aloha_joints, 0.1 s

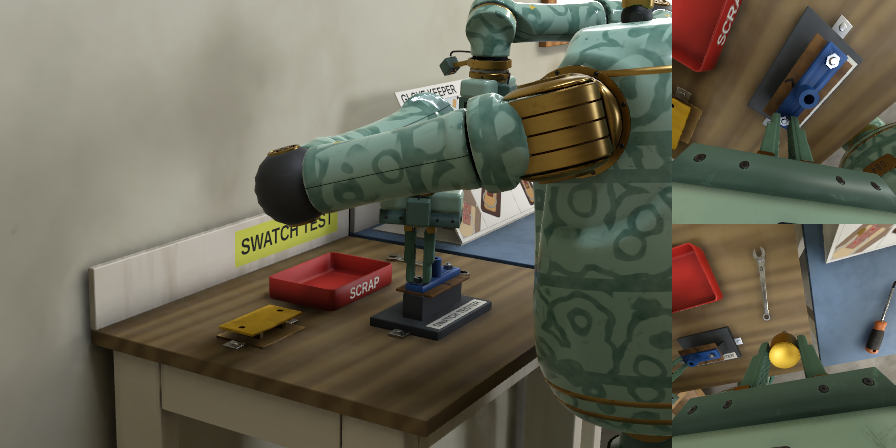R joints 122 64 -105 121 -113 110 -160, 405 -287 1061, 1 1 -100, 0 -100 -1, 37. L joints 80 17 -84 117 118 -123 -107, 350 19 939, 0 1 -100, -92 -38 -1, 12. Torso joints 322. Base. Camera -387 1345 1387, 54 -81 -24, -83 -56 1
[1.400, 0.293, -1.458, 2.042, 2.062, -2.146, -1.861, 0.11, 2.124, 1.120, -1.829, 2.116, -1.974, 1.916, -2.786, 0.34, 0.322, 0.000, 0.000, 0.000]

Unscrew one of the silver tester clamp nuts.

[1.475, 0.301, -1.529, 2.046, 2.033, -2.030, -1.427, 0.00, 2.125, 1.119, -1.829, 2.114, -1.973, 1.917, -2.788, 0.29, 0.322, 0.000, 0.000, 0.000]
